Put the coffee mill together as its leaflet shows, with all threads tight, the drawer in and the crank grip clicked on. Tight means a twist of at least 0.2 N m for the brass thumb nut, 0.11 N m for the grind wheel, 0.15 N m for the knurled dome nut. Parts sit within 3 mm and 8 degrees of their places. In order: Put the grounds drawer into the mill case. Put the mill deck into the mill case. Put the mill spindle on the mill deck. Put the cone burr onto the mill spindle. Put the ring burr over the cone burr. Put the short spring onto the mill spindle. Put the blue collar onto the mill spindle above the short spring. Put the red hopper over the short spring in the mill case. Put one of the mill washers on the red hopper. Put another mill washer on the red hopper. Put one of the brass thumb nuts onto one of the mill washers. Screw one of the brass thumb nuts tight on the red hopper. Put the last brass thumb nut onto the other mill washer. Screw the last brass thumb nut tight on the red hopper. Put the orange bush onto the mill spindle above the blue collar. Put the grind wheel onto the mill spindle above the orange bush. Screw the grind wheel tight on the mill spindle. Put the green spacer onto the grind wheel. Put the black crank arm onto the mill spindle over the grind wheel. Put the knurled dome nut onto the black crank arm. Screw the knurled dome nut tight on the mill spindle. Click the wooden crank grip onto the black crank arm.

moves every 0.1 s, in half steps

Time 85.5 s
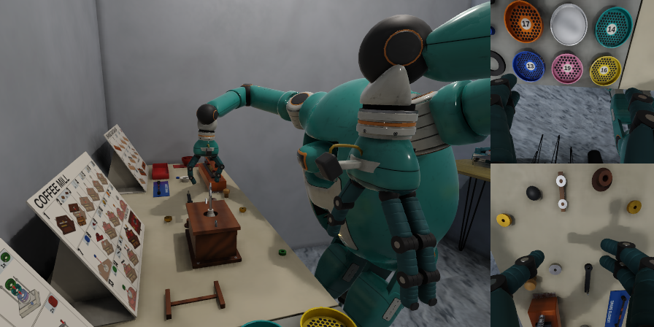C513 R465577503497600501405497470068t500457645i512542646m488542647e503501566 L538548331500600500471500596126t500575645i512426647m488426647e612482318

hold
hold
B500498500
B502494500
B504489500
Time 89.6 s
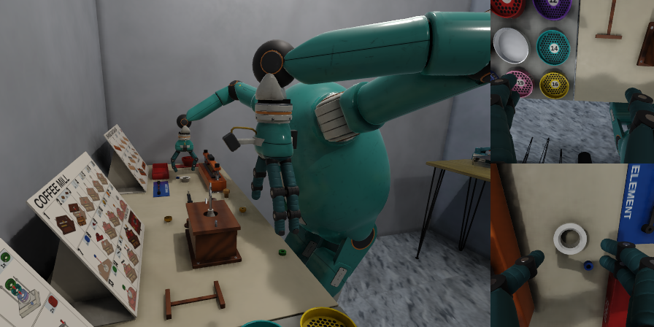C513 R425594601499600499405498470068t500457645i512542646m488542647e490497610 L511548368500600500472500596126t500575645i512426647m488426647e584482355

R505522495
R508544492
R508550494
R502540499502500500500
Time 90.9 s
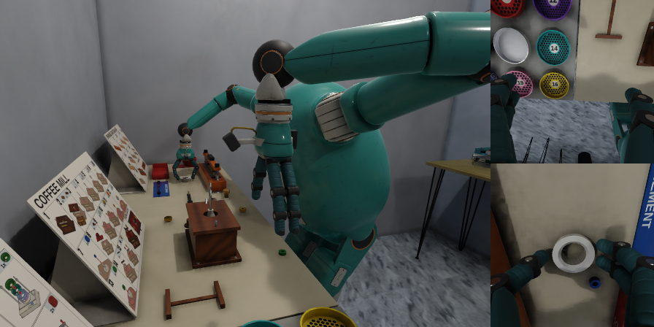C513 R427604600499600500405498470057t500462645i512537646m488537647e488501610 L511548368500600500472500596126t500575645i512426647m488426647e584482355

Rt500505500i500495500m500495500
Rt500505500i500495500m500495500
Rt500505500i500495500m500495500
Rt500505500i500495500m500494500
Rt500502500i500499500m500498500
Rt500505499i500497499m500496499
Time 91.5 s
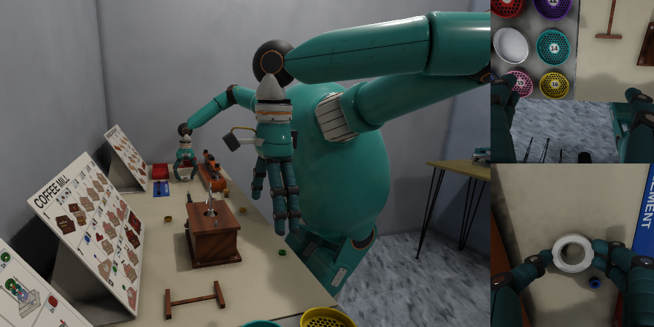C513 R427604600498600500405498470046t500468646i512531647m488531647e488501610 L511548368500600500472500596126t500575645i512426647m488426647e584482355

Rt500508498i500494499m500494498
R500496498t500509498m500493498
R501472494t500510498i500493499m500492499
R504446483m500492499
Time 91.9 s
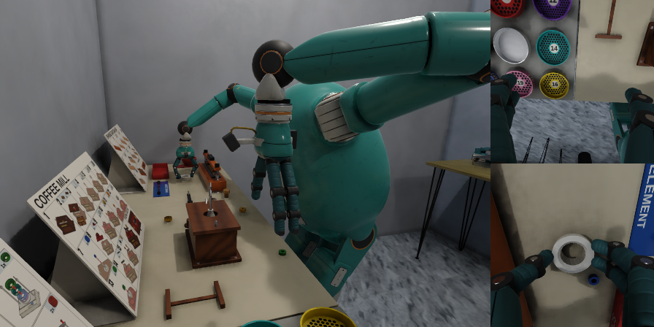C513 R427600599498600500405498470045t500469646i512530647m488531647e488500610 L510548368500600500472500596126t500575645i512426647m488426647e584483355

R517440447
R530446411
R535454391
R536460385
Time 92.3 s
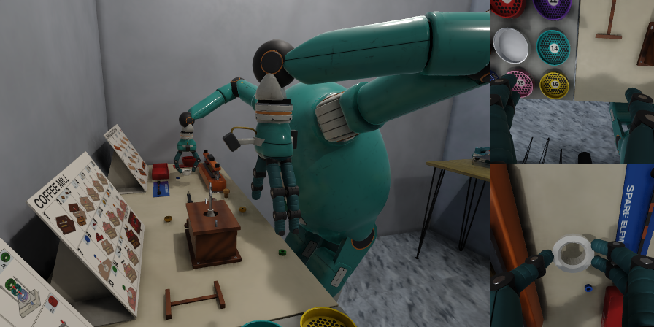C513 R433589579498600500405498470045t500469646i512530647m488531647e492493610 L511548368500600500472500596126t500575645i512426647m488426647e584482355

R536460385498498500500
R536460387
R536462387
R534462387e457520481
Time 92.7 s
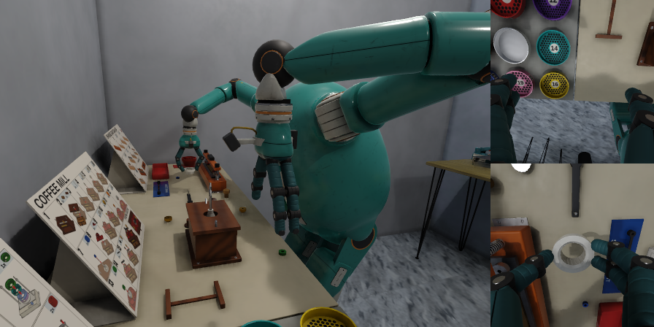C513 R441580555498600500405498469045t500469646i512530647m488531647e489495609 L511548368500600500472500596126t500575645i512426647m488426647e584482355

R536460385
R534460385500498500500
R538462386
R536460387
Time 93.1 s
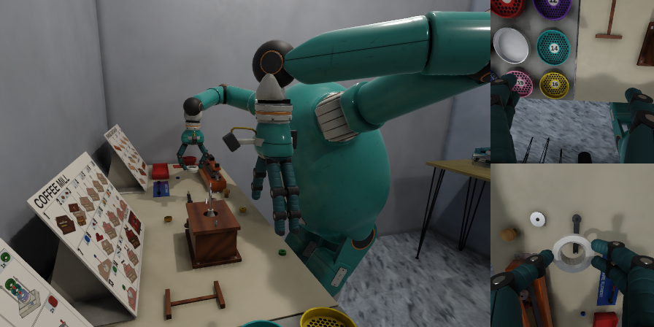C513 R449571530498600500405498468045t500469646i512530647m488531647e475501602 L511548368500600500472500596126t500575645i512426647m488426647e584482355

R536460385499500498500
R536460385e415524411
R536460385e418514398
R536460385498498500500e427508385
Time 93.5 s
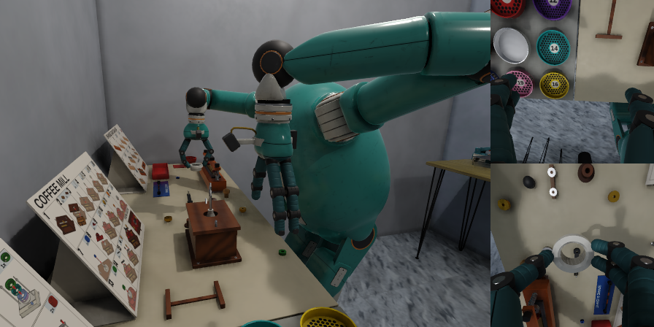C513 R457562505498600500405498468045t500469646i512530647m488531647e457507583 L511548368500600500472500596126t500575645i512426647m488426647e584483355

R536460385e437500378
R536460385
R536462385
R536460385
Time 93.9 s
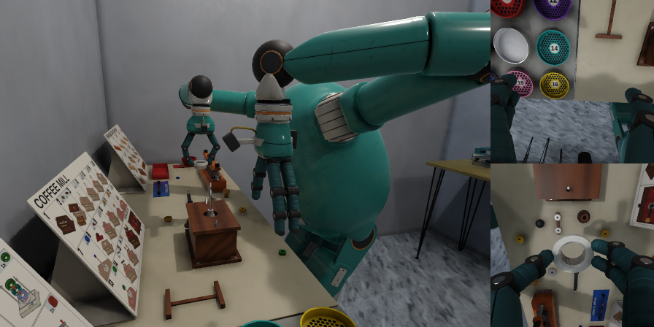C513 R465554480498600500406498467045t500469646i512530647m488531647e445506555 L511548368500600500472500596126t500575645i512426647m488426647e584483355

R538460386500498500500
R538460388
R534468393
R530482402
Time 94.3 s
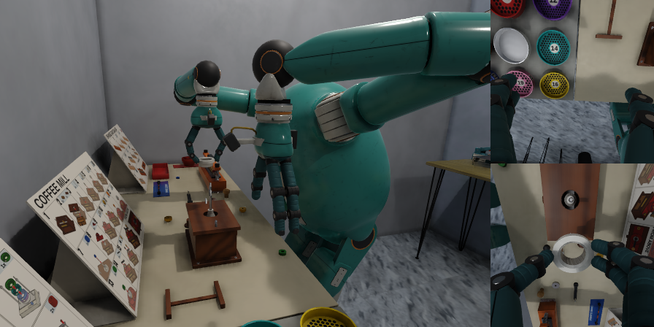C513 R473546456498600501406498466045t500469646i512530647m488531647e445500526 L511548368500600500472500596126t500575645i512426647m488426647e584483355

R519510437
R509532473
R501528496
R500508502498498500500
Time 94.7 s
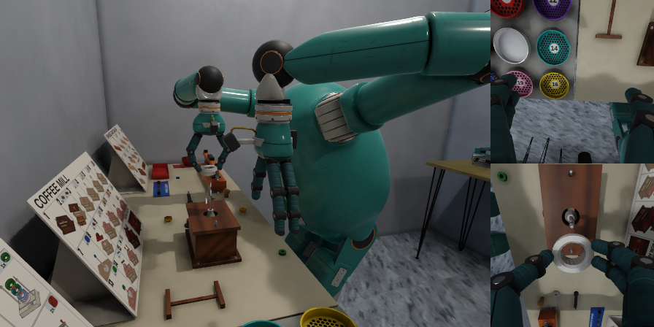C513 R475551450498600500406498466045t500469646i512530647m488531647e446502518 L510548368500600500472500596126t500575645i512426647m488426647e584483355

hold
hold
R504508483
R510518467
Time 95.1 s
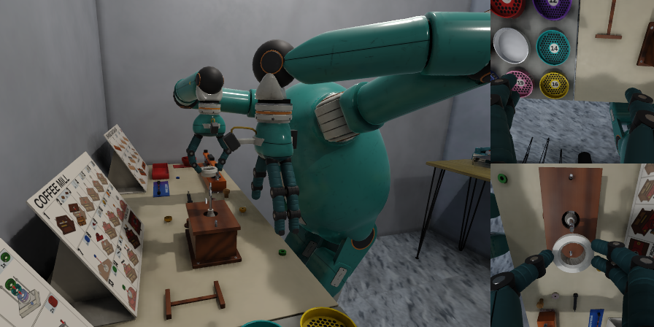C513 R476552448498600500406498466045t500469646i512530647m488531647e447503517 L511547368500600500472500596126t500575645i512426647m488426647e584483355

R510522467
R508522477
R504522491
R500524498
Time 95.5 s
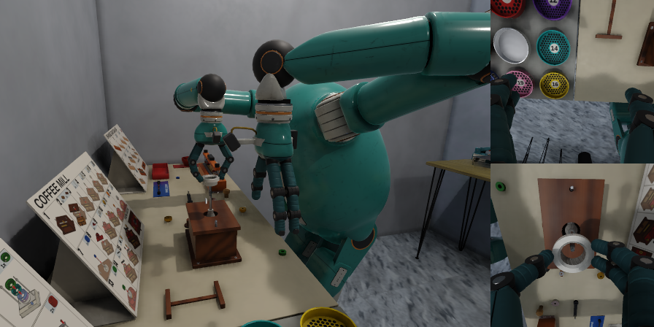C513 R477557444498600500406498466045t500469646i512530647m488531647e448505512 L511548368500600500472500596126t500575645i512426647m488426647e584483355

R500526500e500508502
R500528500
R500538500
R500554500
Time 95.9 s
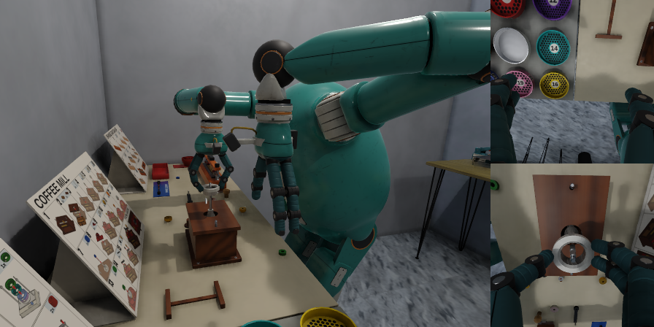C513 R477565443498600500406498466045t500469646i512530647m488531647e448508512 L511548368500600500472500596126t500575645i512426647m488426647e584482355

R500564500
R500564502
R500554500
R500540500
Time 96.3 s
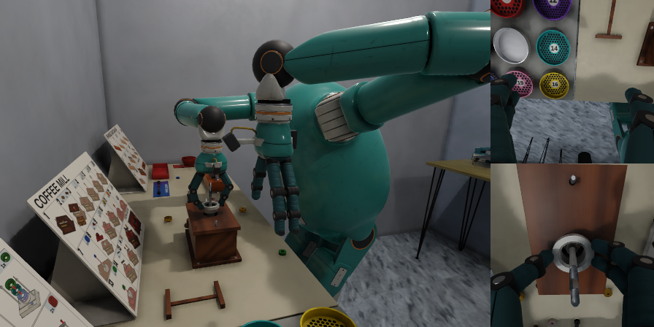C513 R477577444498600500406498465045t500469646i512530647m488531647e448516512 L511548368500600500472500596126t500575645i512426647m488426647e584482355

R500528500
R500520500
R500510500
hold
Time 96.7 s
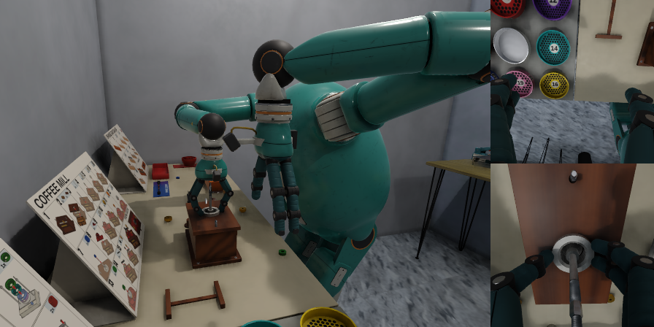C513 R477581444498600500406498465045t500469646i512530647m488531647e448519512 L511548368500600500472500596126t500575645i512426647m488426647e584482355

hold
Rt500507499i500495499m500494499
Rt500502500i500498500m500498500
R500498500t500499500i500501500m500501500
R500494500t500498500i500502500m500502500
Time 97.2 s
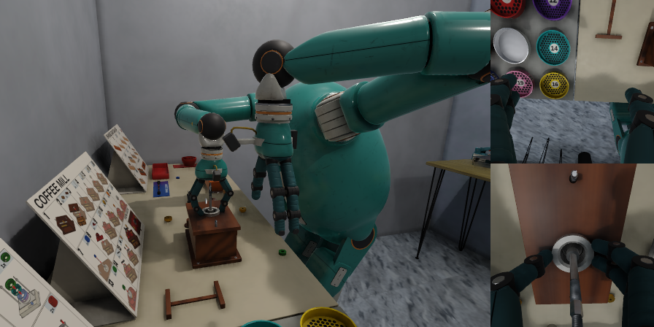C513 R477581444498600500406498465047t500467646i512531647m488532647e448519512 L511548368500600500472500596126t500575645i512426647m488426647e584482355

R500484500t500497500i500504500m500503500
R500478500t500496500i500504500m500504500
R500484500t500490500i500510500m500510500
Ri500508500m500508500
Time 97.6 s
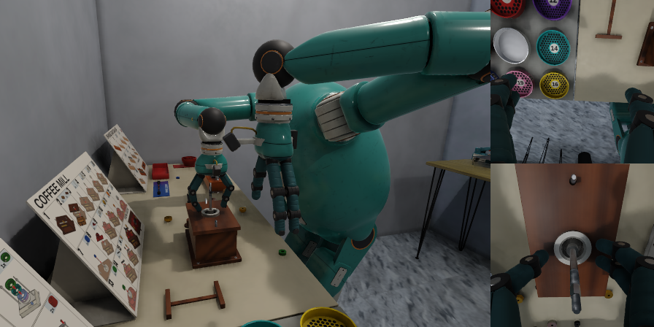C513 R477577444498600500406498466057t500462646i512536647m488537647e448517512 L511548368500600500472500596126t500575645i512426647m488426647e584482355

hold
hold
R490482514500504500500t500504500i500496500m500496500
R476468531500506500500t500512500i500488500m500488500
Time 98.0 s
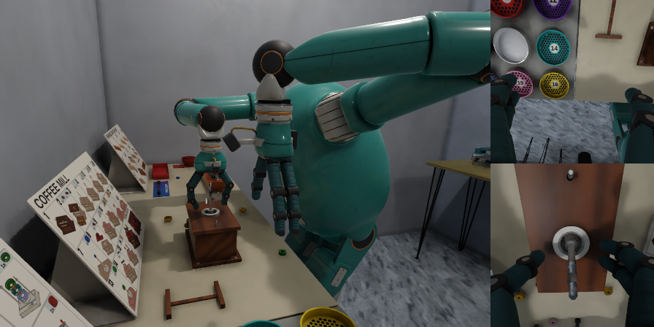C513 R476576445498600500406498467066t500457646i512541647m488541647e447517514 L511548368500600500472500596126t500575645i512426647m488426647e584482355

R457478559500510500500i500488500e482480568
R438500584500514500500t500512500i500488500m500488500e481490596
R428510594500518500500t500502499i500499499m500498499
R423510595500518502500t500506499i500496499m500495499
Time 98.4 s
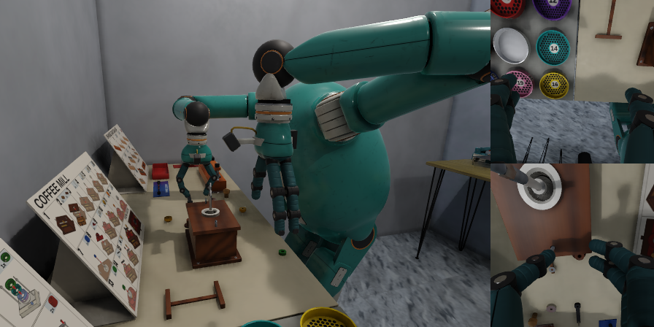C513 R462574463498600499402498478041t500470645i512529646m488529647e444514533 L510547368500600500472500596126t500575645i512426647m488426647e584482355

R420510592500518502500t500503500i500498500m500498500
R414510584502516500500t500504500i500497500m500496500
R407508576502516500500t500502500
R401506569500514502500t500502500
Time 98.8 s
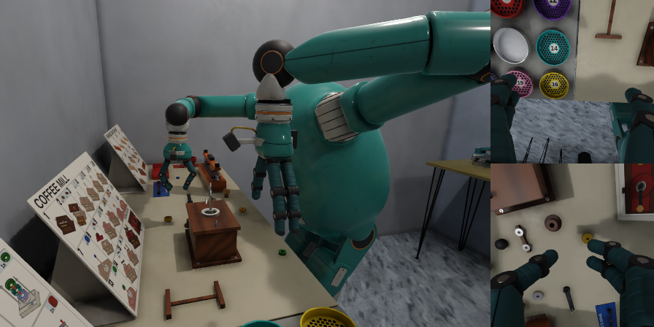C513 R443576481497600500401497490034t500474645i512526646m488525647e445514554 L511548368500600500472500596126t500575645i512426647m488426647e584482355

R394508563500514502500t500505499i500496500m500496499
R392508556501512502500t500501500i500499500m500499500e508492533
R391506552501512502500t500504499i500497499m500497499e505492520
R389504549500512502500t500499500i500499500m500500501e502498509
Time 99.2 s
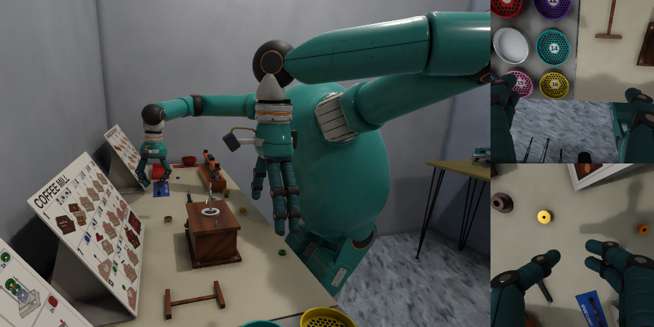C513 R419578493497600500400497500028t500478645i512523646m488522646e447513562 L511548368500600500472500596126t500575645i512426647m488426647e584482355

R390506547500512502500t500502500i500498500m500498500e500504500
R392510546500512502500t500498501i500500501m500500501e497506489
R401522542500512502500
R417538535501510502500m500501500
